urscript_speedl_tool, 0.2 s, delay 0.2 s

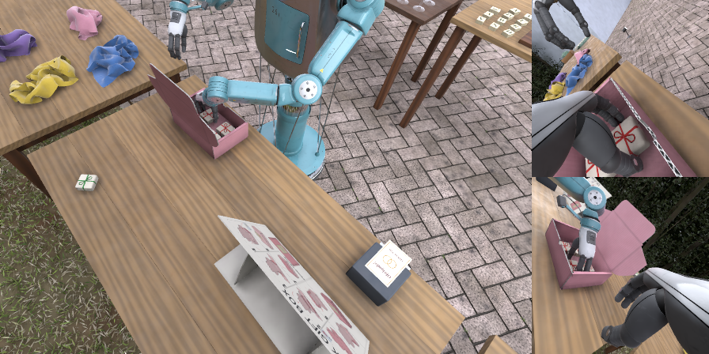R -295 733 1047, -4 98 -17, -22 -17 -96, 43, tips 15 17 124, 21 76 125, 4 76 125. L -184 866 857, 0 100 0, 69 0 -72, 64, tips 15 -7 125, 22 -86 125, 4 -86 125. Base. Camera 1669, 4 83 55, 100 -4 0

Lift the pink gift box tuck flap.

speedl(in_tool([0.028, 0.091, -0.040, -0.04, -0.03, 0.17]), a=5) # right
rq_move(140) # right
set_thumb([0.000, 0.000, 0.000]) # right
set_index([0.000, 0.000, 0.000]) # right
set_middle([0.000, 0.000, 0.000]) # right
speedl(in_tool([-0.001, 0.000, -0.110, 0.00, 0.00, 0.00]), a=5) # left
rq_move(85) # left
set_thumb([0.000, 0.000, 0.000]) # left
set_index([0.000, 0.000, 0.000]) # left
set_middle([0.000, 0.000, 0.000]) # left
set_base([0.000, 0.000, 0.00])
